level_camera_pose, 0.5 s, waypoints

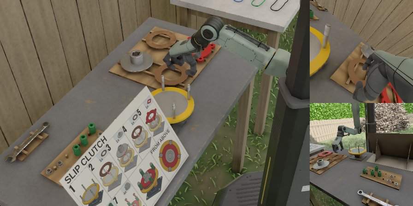R 35 1087 1314, 1 100 0, -86 0 51, 27, tips 22 24 129, 22 88 130, 8 53 89, -13 48 80. Base. Camera 1149, -4 69 72, 100 6 0
R509772579501600500414500551027t500500500i500500500m500500500r500500500 B500500500

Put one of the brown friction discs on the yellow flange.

R511776581500600499415500553027t500499500r500499500
